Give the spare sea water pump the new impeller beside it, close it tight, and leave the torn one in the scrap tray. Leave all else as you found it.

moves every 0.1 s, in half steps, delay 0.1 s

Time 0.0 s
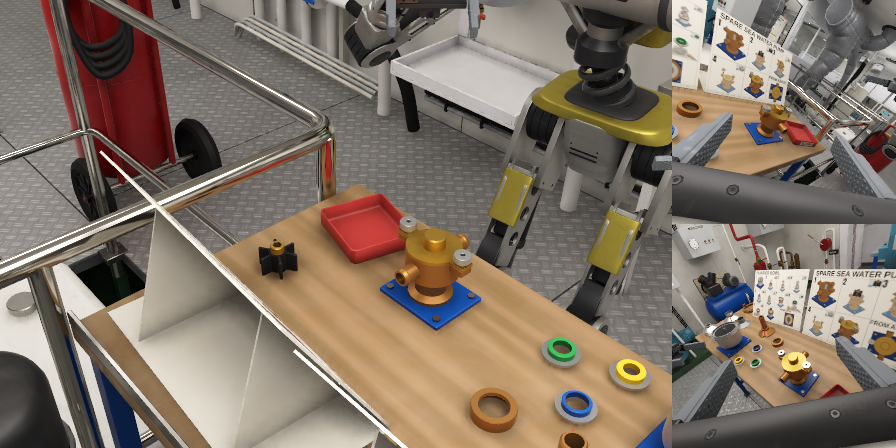C536 R534608520495529404400501505110e514650610 L606641459400507504502470595110e691668514

hold
B503500494
B510500479
B519499463
R496502500 L496502500 B523499454
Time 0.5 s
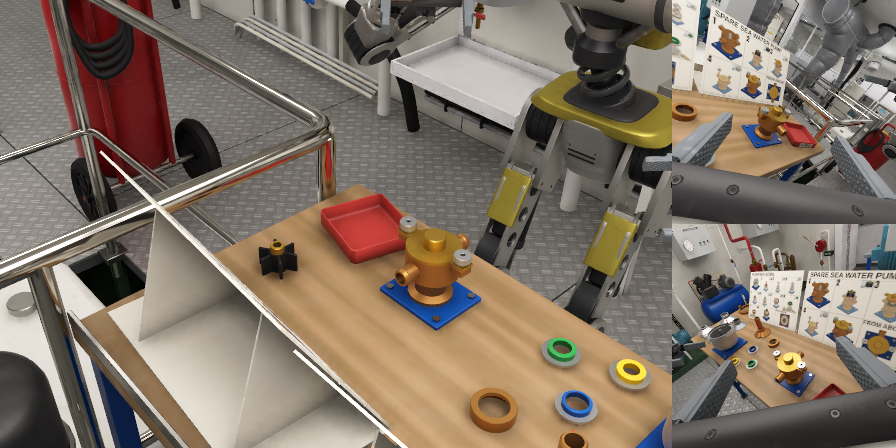C536 R528608522490529405401501511110e513650614 L596641457401507510508470595110e684668508

B521499459
B513500475
hold
R505498499 L504498500
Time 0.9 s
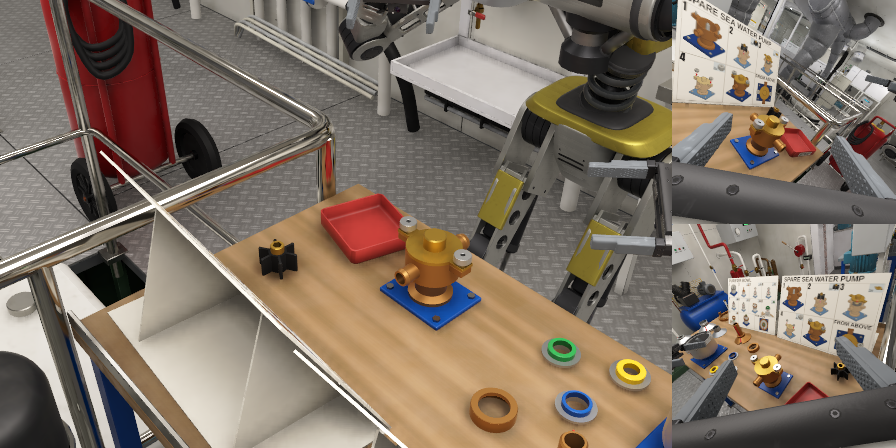C536 R518609526482529406402501519110e511650618 L581641455402507518515470594110e673668499

hold
R500500500
hold
hold
hold
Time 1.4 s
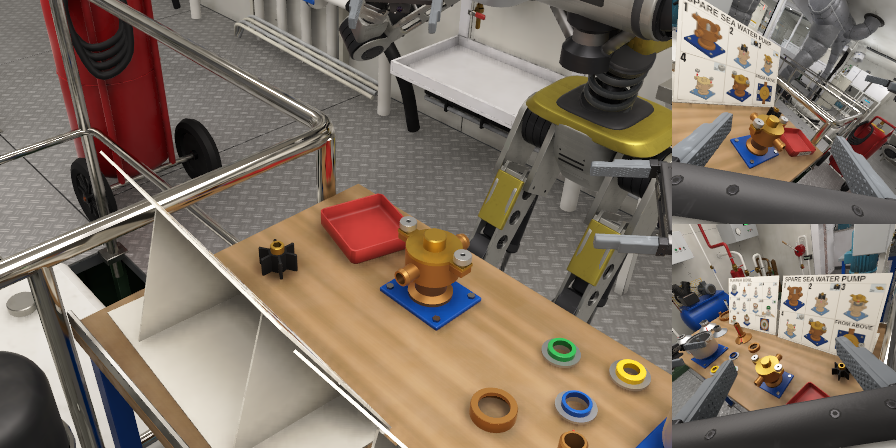C536 R519608526482529406402501519110e511650618 L582641456402507518515470594110e673668499

L497500501493500496500
L493500500487502490496
L486500501479502485500
L480502502472504484500
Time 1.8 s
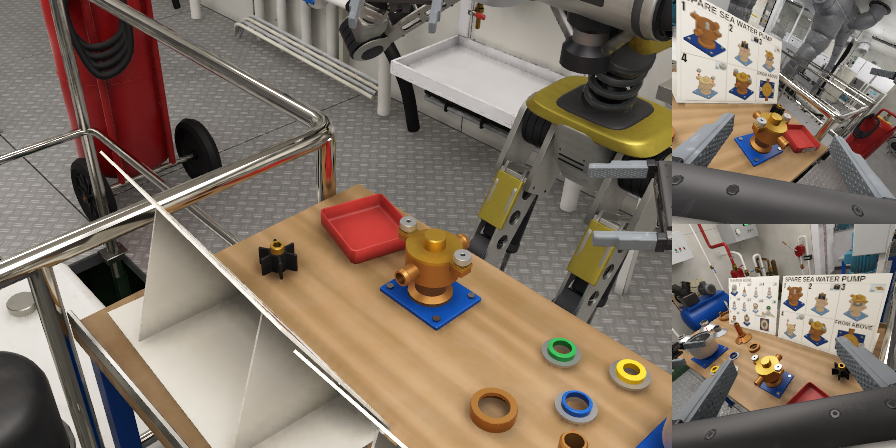C536 R519608526482529406402501519110e511650618 L581641456402513518515476596106e674667497

L478502501469506482500
L477502500468506479495
L474502501468508479500
L473502503470510480500
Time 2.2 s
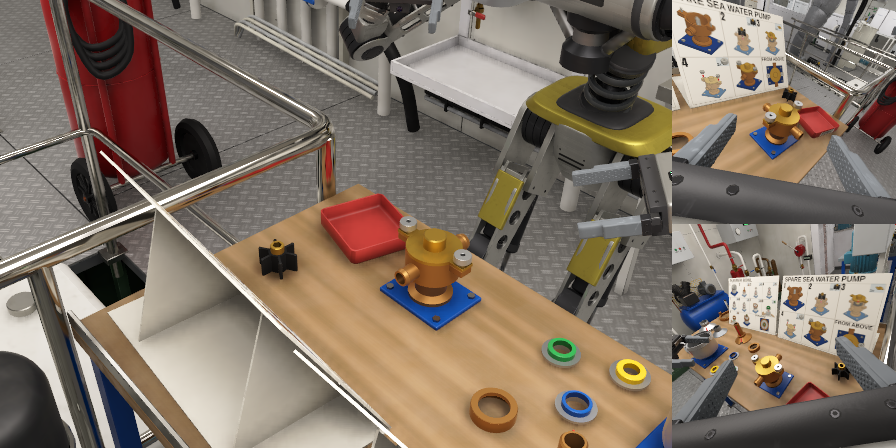C536 R519608526482529406402501519110e511650618 L576641456406531517517497599101e675661489

L471504502470510480500
L471504502470512480495
L471506502472512481500
L471506502473514479500
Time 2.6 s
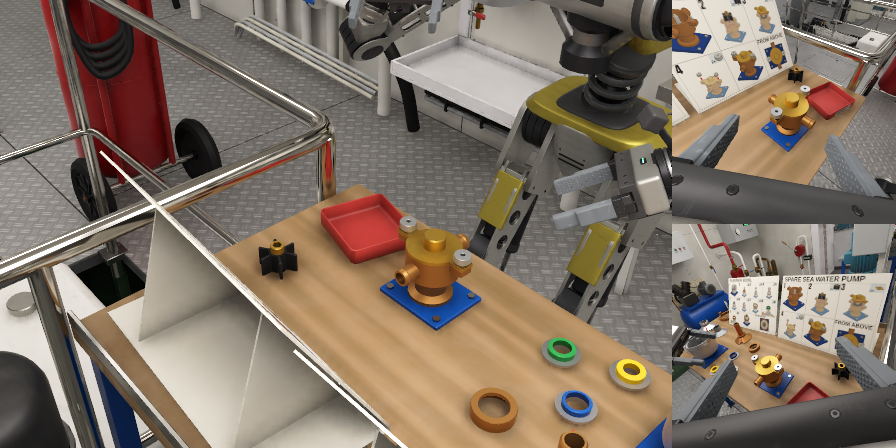C536 R519608526482529406402501519110e511650618 L569642457415550516527517595096e672651475

L469506501473516479500e463468456
L469506501473516479495
L468508503474516480500
L468508503475518479500
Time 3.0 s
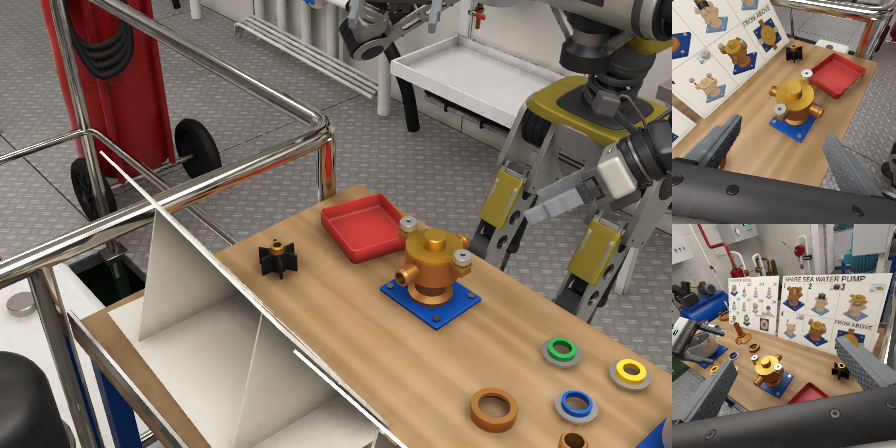C536 R519608526482529406402501519110e511650618 L563644457424563514540529587091e665646468

L468508503475520479500
L469510501477520480495
L471510502478520478500
L471510502478522478500
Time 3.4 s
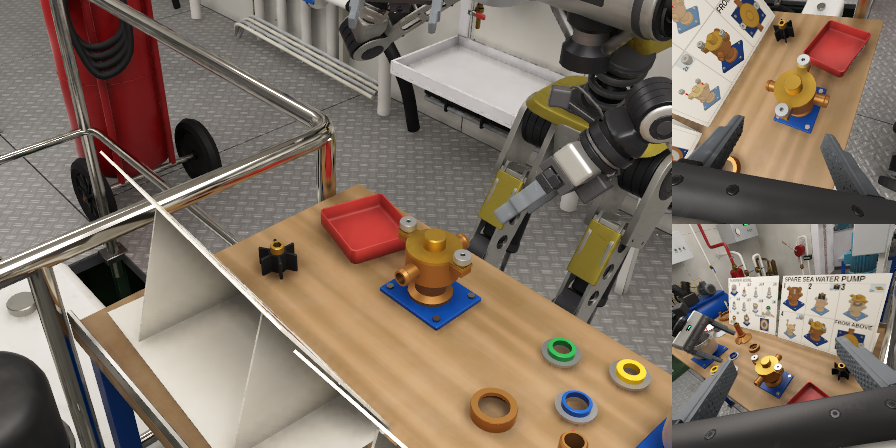C536 R519608526482529406402501519110e511650618 L555646457439578511560536572086e650641461

L471510502480524479500
L473512503481524477495
L475514504481524477500
L476514502483524478500
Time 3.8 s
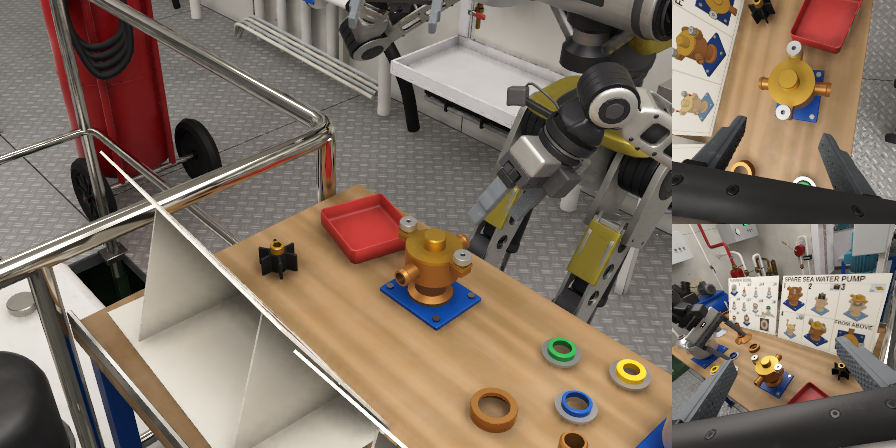C536 R519608526482529406402501519110e511650618 L549649458455589508577534554081e636636459

L478514501484524479500
L480514502485526478495
L483514502486528476500e453470498
L484516500488526477500e458464497
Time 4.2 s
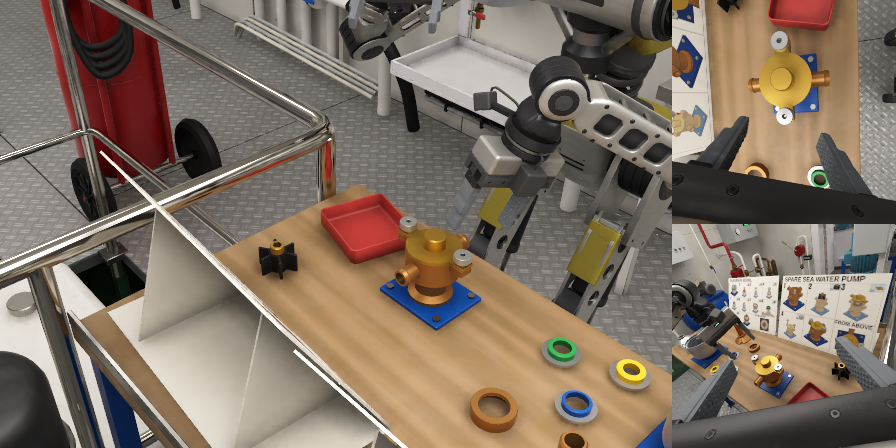C536 R519608526482529406402501519110e511650618 L545652458470595506589526537076e628633459

L487516499490526478500e463460497
L490516501490528478495e462466501
L492516502491528476500e463466504
L495518501492526477500e465468505
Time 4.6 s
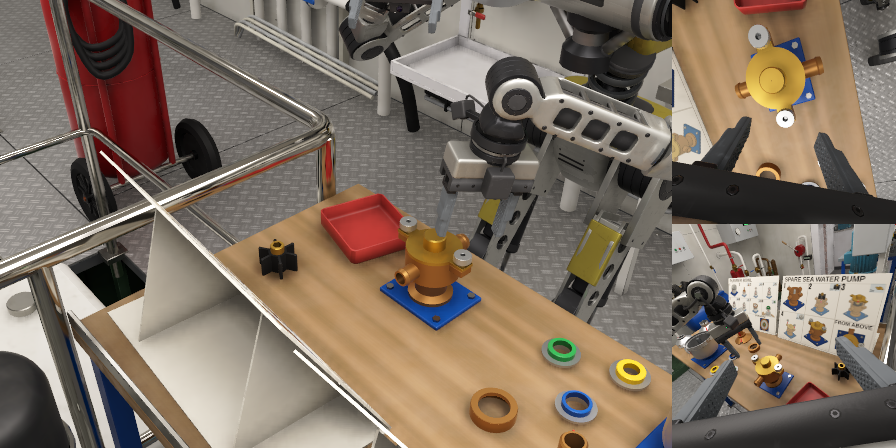C536 R519608526482529406402501519110e511650618 L543655458488599502598512515071e619625459

L497514501497520482500e475474504
L500510500498514487500e482484503
Le492492502
hold
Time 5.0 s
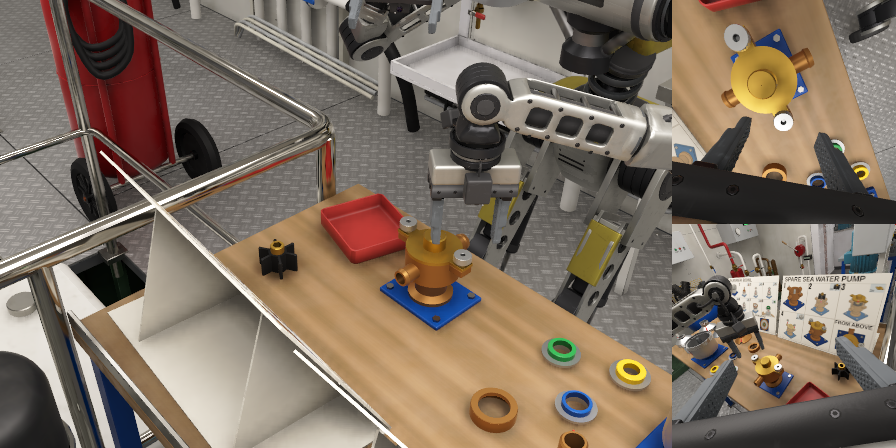C536 R519608526482529406402501519110e511650618 L542658458500600500600500502071e613620459

hold
L500502500500500500500
L500502500500500500470
L498512499
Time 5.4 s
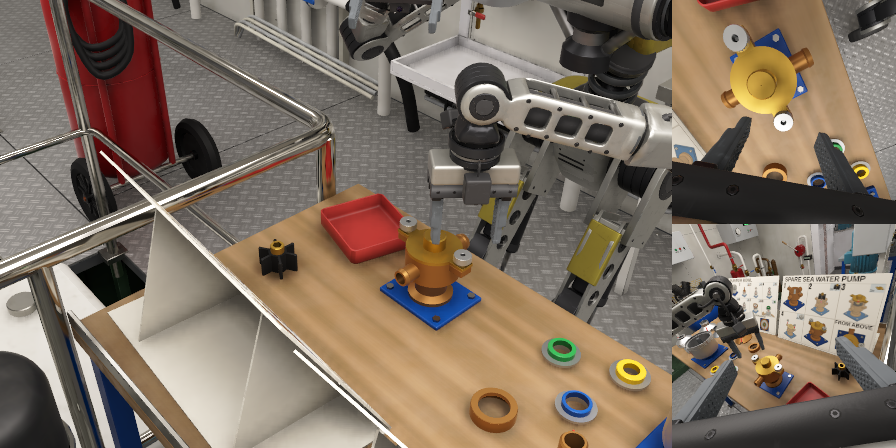C536 R519608526482529406402501519110e511650618 L542658458500600500600500502068e612620460

L498522499500500500486
L500528500
L500528500
L500526500
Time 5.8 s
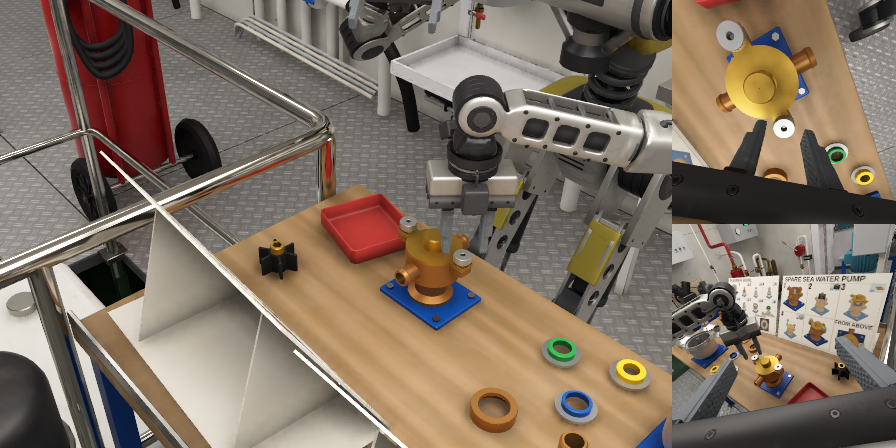C536 R519608526482529406402501519110e511650618 L542663458500600500600500502039e613621460

L500524500
L500516500
L500508500
hold
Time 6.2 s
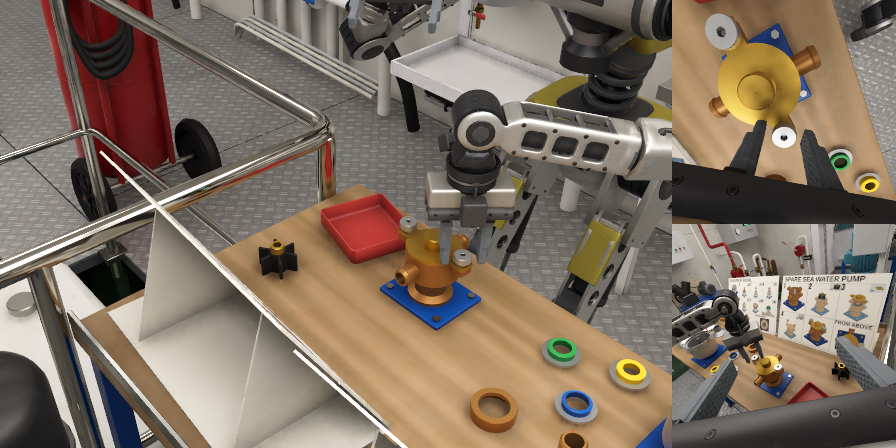C536 R519608526482529406402501519110e511650618 L542667458500600500600500502039e613623460

hold
L500500500500500500461
hold
hold
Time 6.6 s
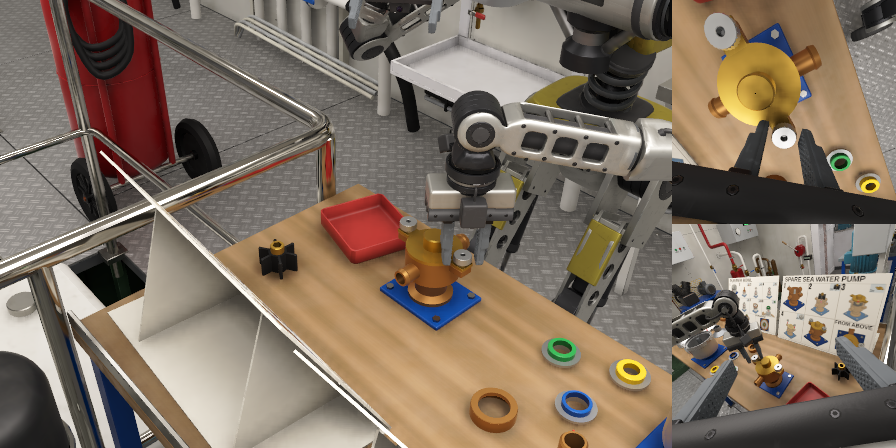C536 R519608526482529406402501519110e511650618 L542667458500600500600500502025e613624460

hold
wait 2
L500500500500456500500
L500500500500410500500
L500500500500392500500
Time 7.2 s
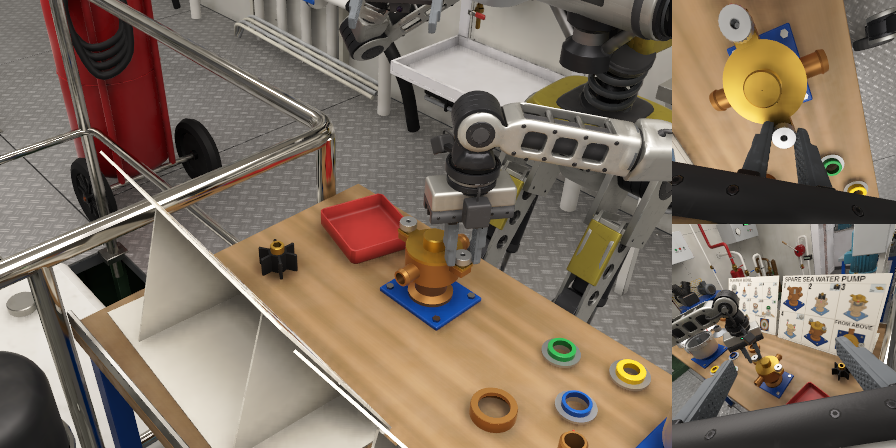C536 R519608526482529406402501519110e511650618 L542667458500600500597500523025e613624460

L500500500500392500500
L500500500500392500500
L498500499500392500500
L498500499500392500500
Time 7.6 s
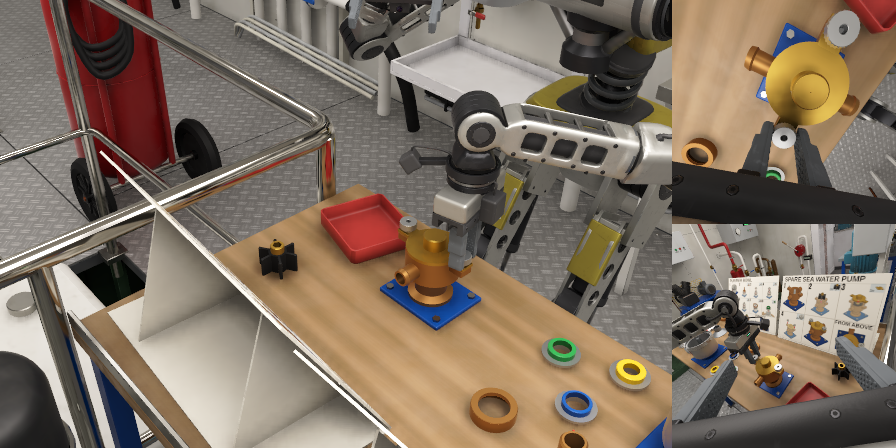C536 R519608526482529406402501519110e511650618 L542667458500600500542500591025e613626461

L500500500500392500500e500502500
L500500500500392500500
L498500499500392500500
L498500499500390500500e500498500
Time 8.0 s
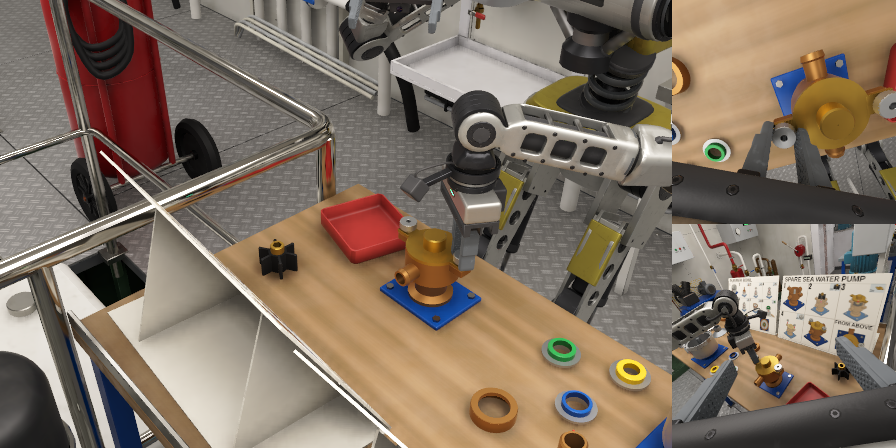C536 R519608526482529406402501519110e511650618 L542667458500600500473500596025e613627461

L498500499500390500500
L498500499500392500500
L498500499500392500500e500498500
L498500499500392500500
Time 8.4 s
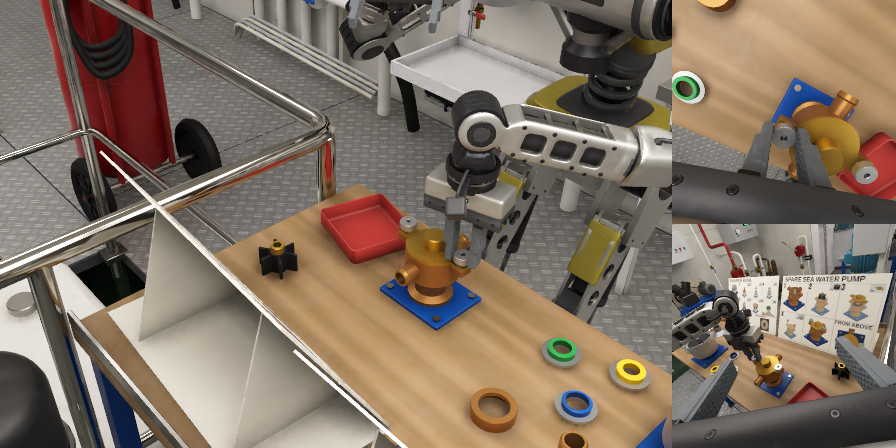C536 R519608526482529406402501519110e511650618 L542667458500600500412500547025e613628462

L500500500500392500500e501498498
L498500499500392500500
L498500499500390500500e499492497
L498500499500390500500
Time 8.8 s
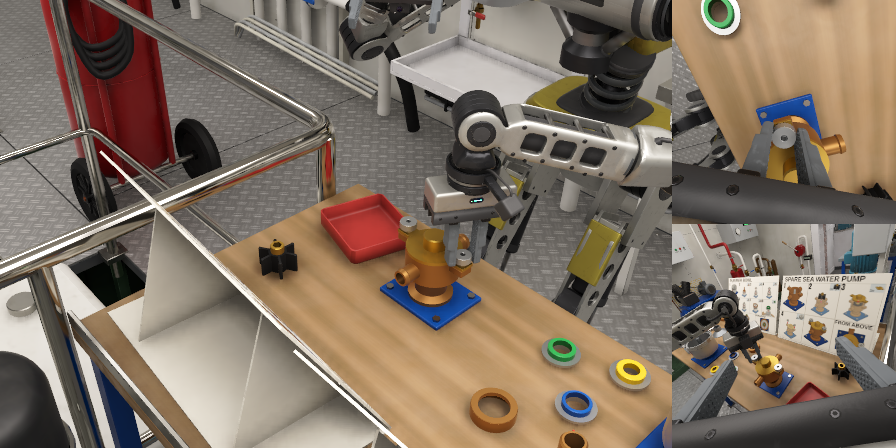C536 R519608526482529406402501519110e511650618 L542667458500600500405500470025e613627462

L500500500500392500500
L500500500500392500500
L500500500500398500510
L500500500500436500508
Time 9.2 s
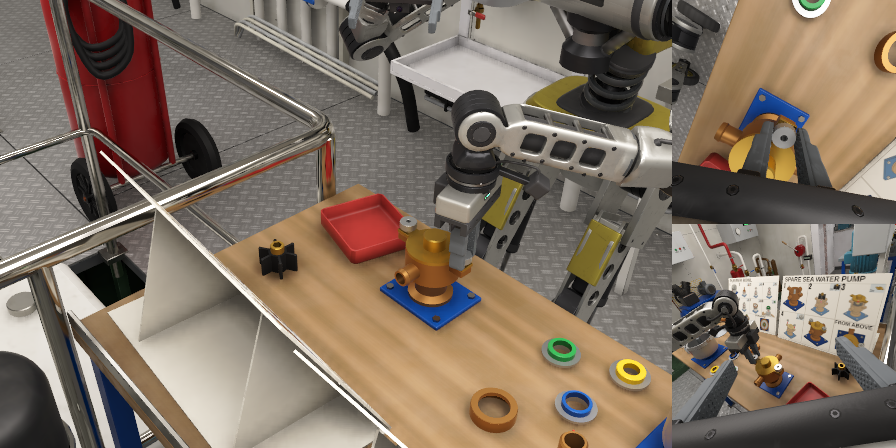C536 R519608526482529406402501519110e511650618 L542667458500600500456500410027e612628462

L500500500500484500500
L500500500500542500500
L500500500500588500500
L500500500500610500500
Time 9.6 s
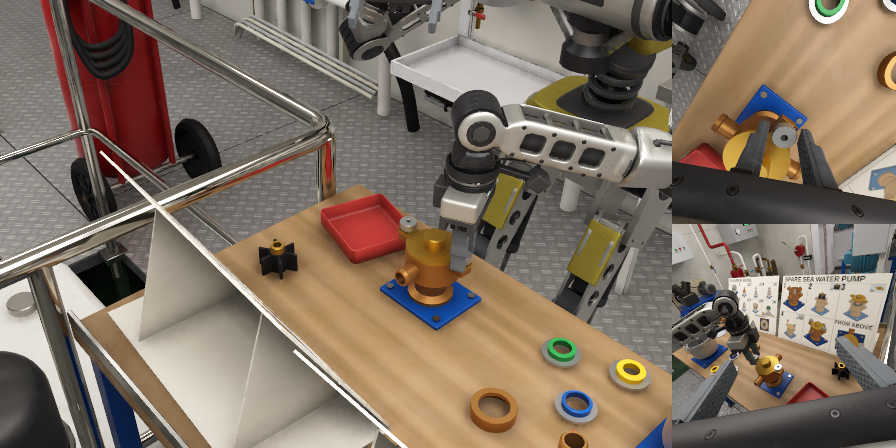C536 R519608526482529406402501519110e511650618 L542667458500600500453500412033e612628462

L500500500500612500500
L498498499500612500500
L500500500500612500500
L500500500500612500500
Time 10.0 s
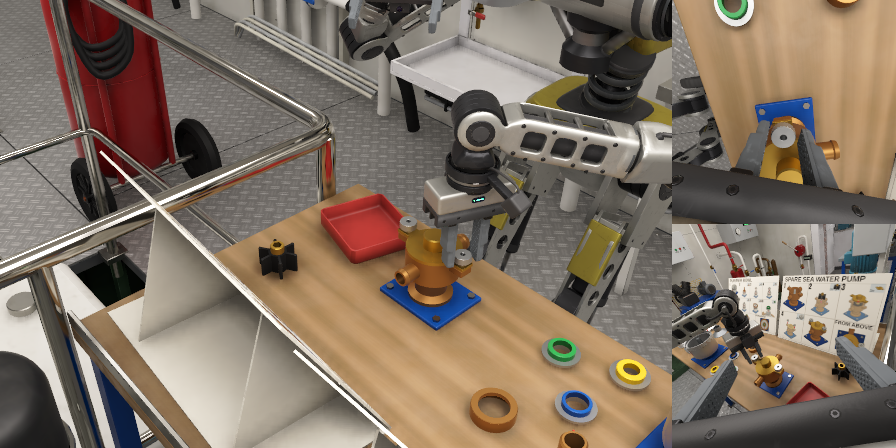C536 R519608526482529406402501519110e511650618 L542667458500600500403500476033e613625461

L500500500500612500500
L500500500500612500500
L500500500500612500500
L500500500500612500500
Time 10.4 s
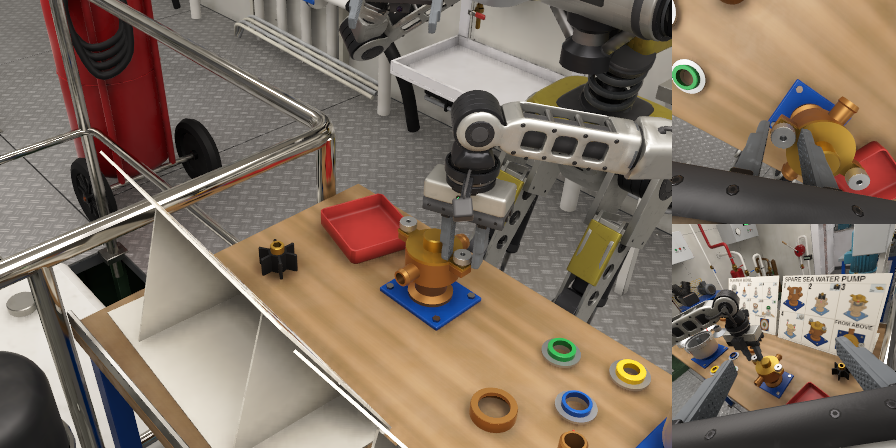C536 R519608526482529406402501519110e511650618 L542667458500600500423500564033e613622460

L500500500500612500500
L500500500500612500500
L500500500500612500500
L500500500500612500500
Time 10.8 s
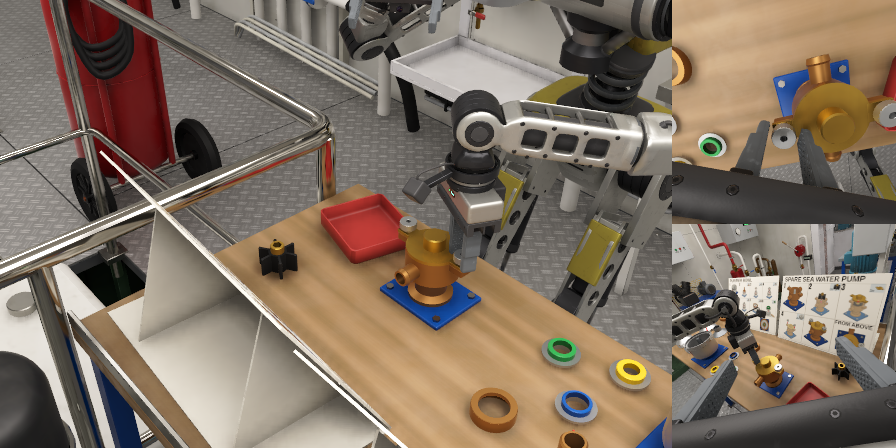C536 R519608526482529406402501519110e511650618 L542667458500600500485500599033e614621459

L500500500500612500500
L500500500500612500500
L500500500500612500500
L500500500500612500500
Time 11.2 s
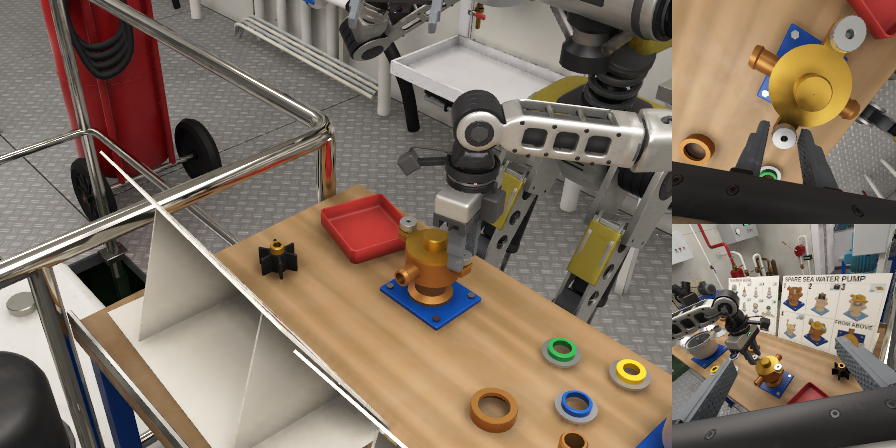C536 R519608526482529406402501519110e511650618 L542667458500600500563500578033e614619459

L500500500500612500500
L500500500500612500500
L500498500501612498500
L500500500501612498500
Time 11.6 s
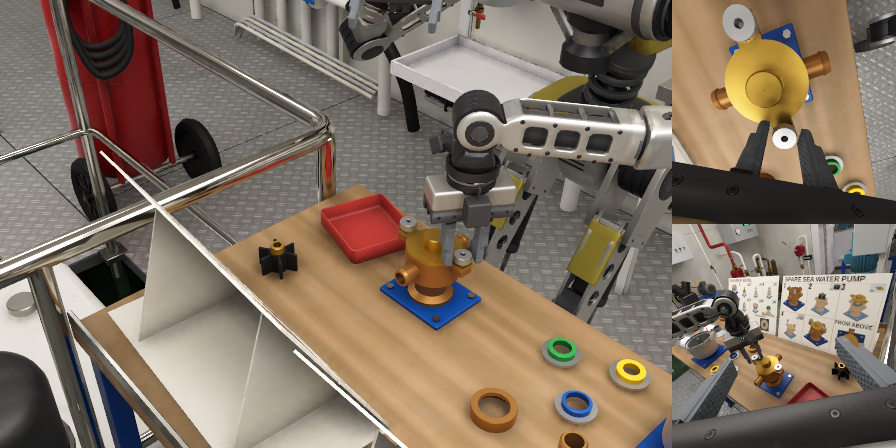C536 R519608526482529406402501519110e511650618 L542667458500600500600500506033e614617458

L500500500500612500500
L500500500500612500500
L500500500500612500500
L500500500500612500500
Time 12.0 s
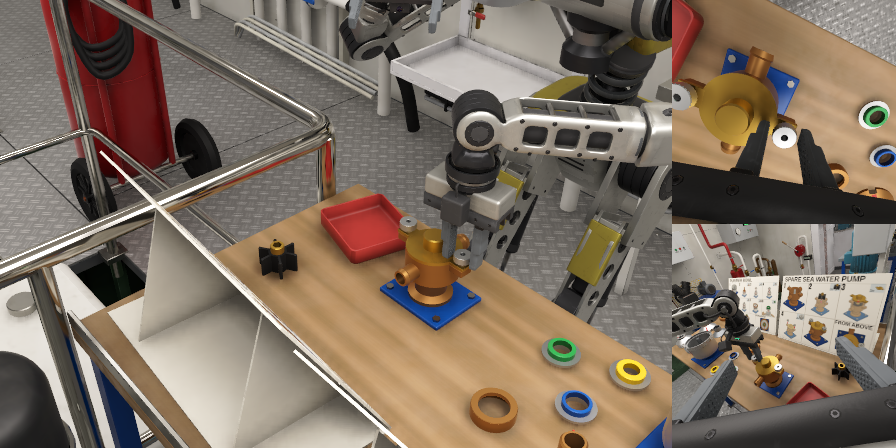C536 R519608526482529406402501519110e511650618 L542667458500600500564500423033e614615458

L501500498500606500500
L500500500500566500500
L500500500500524500500
hold
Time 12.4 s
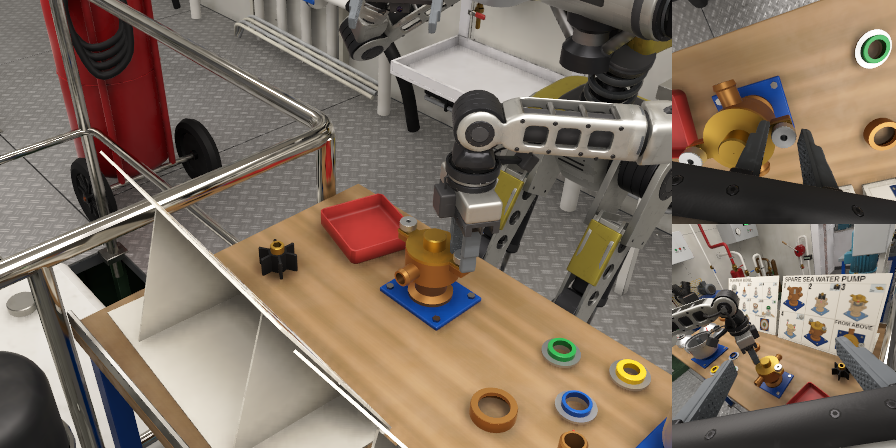C536 R519608526482529406402501519110e511650618 L542667458500600500519500402033e614615458

L500500500500500500467
hold
hold
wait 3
L500500500500454500500
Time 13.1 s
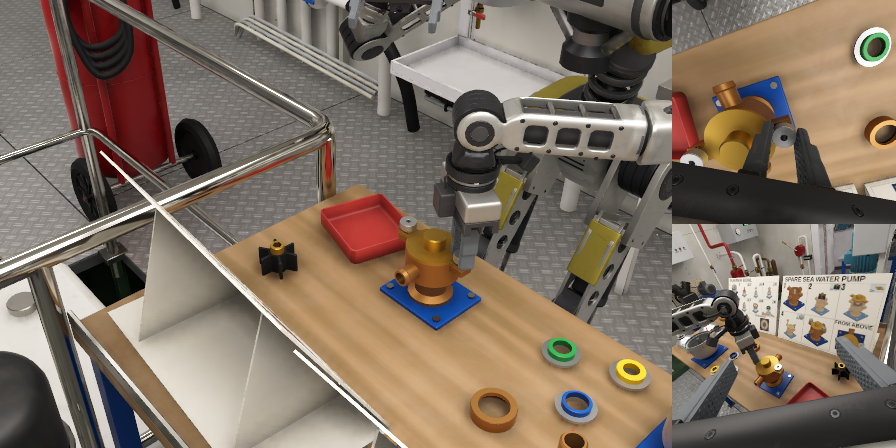C536 R519608526482529406402501519110e511650618 L542667458500600500518500402024e614615458

L500500500500408500500
L500500500500390500500
L500500500500388500500
L500500500500388500500
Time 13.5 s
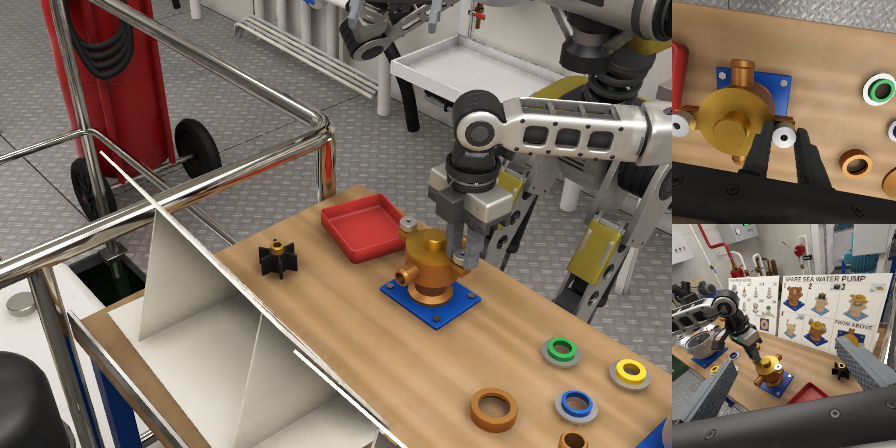C536 R519608526482529406402501519110e511650618 L542667458500600500573500432024e614616458

L500500500500388500500
L500500500500388500500
L500500500500388500500
L500500500500388500500
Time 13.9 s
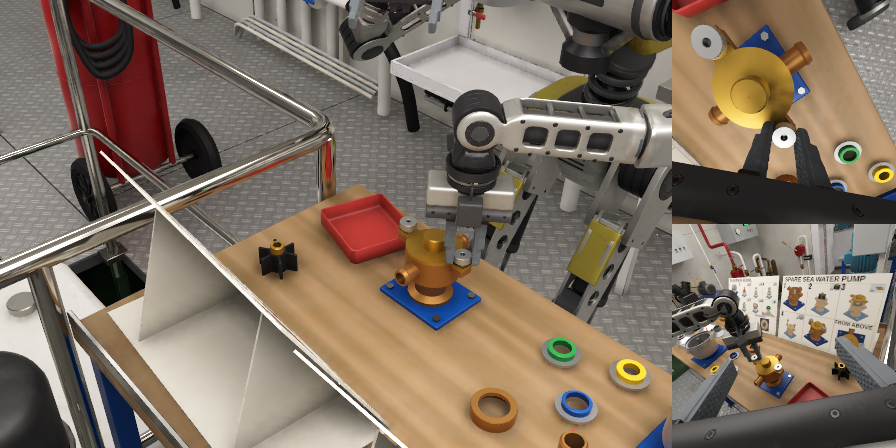C536 R519608526482529406402501519110e511650618 L542667458500600500600500508024e614617458

L499500502500388500500
L499500502500390500500e498514503
L499500502500390500500
L498500499500388500500
